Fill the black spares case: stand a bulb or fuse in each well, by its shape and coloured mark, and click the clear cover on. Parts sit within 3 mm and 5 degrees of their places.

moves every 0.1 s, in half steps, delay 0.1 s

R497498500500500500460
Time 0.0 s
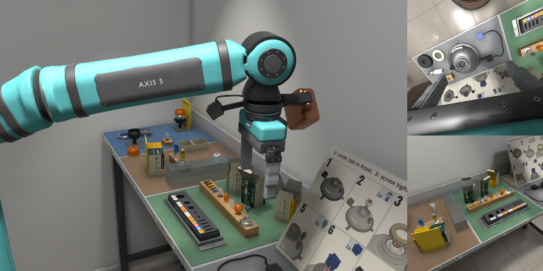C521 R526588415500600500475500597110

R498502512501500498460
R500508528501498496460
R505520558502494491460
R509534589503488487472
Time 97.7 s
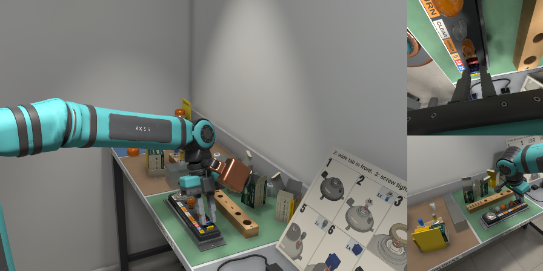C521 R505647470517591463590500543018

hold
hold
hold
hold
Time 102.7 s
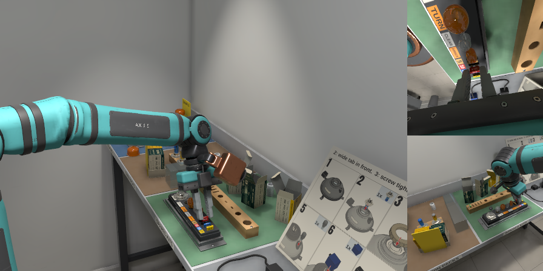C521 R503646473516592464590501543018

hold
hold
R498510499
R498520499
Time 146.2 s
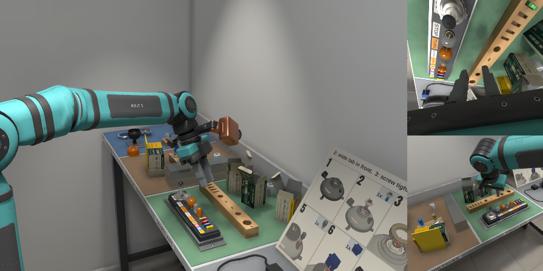C521 R505635496534591476557500582026

R506498393500554500500
R507500385500556500500
R506506380497554500500
R508514374497554500500
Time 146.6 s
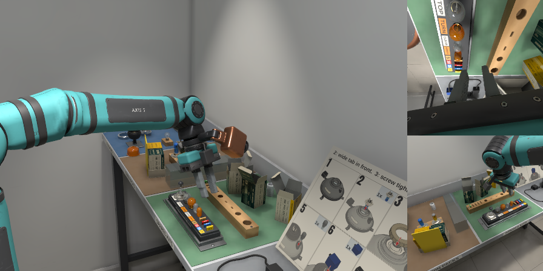C521 R506635481527591469576500565026

R507526388497546500500
R505538417500534500500
R501538450
R500528477
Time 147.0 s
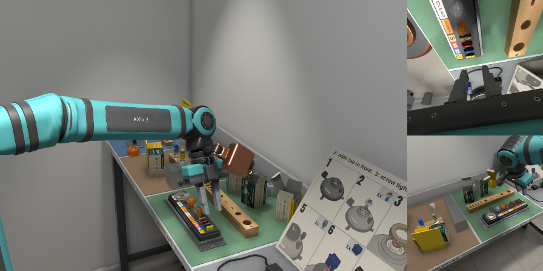C521 R508641465518591463590500544026

hold
hold
hold
hold
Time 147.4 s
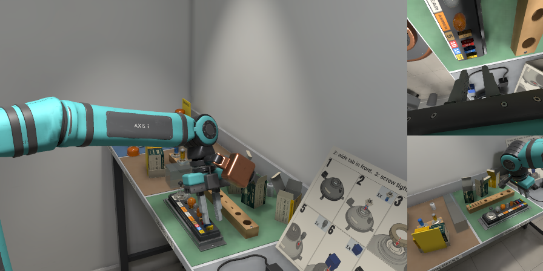C521 R508642464518591462590500543026

hold
hold
R498500499
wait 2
R490502515502502501500
R481506534506502502500
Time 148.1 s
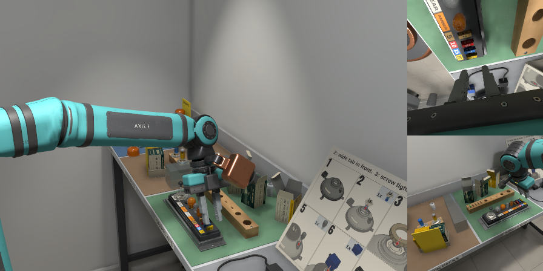C521 R507643464518591462590500543026

R475516551509500505500
R471526556511500506500
R478528541
R486526524506500502500
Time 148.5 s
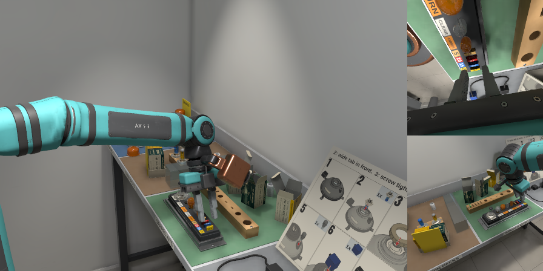C521 R504647472515593466590501543026

R494516508
hold
R498502499
hold
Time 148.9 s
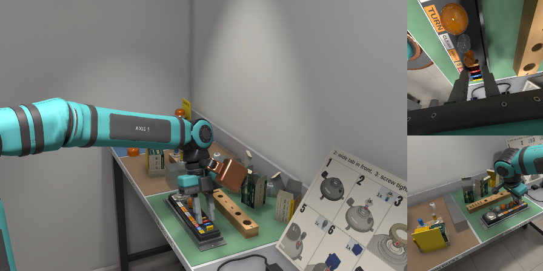C521 R503649473515593468590500543026

hold
hold
R498498499500500500489
hold
hold
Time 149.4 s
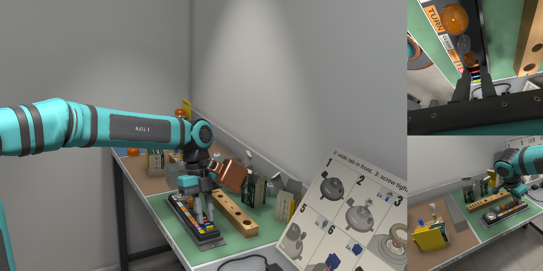C521 R503649473515593467590500543018

hold
R498496499
R500490497
R500484497498500499500
R498480499487500494500
R496480502476500489500
R496484502476500489500
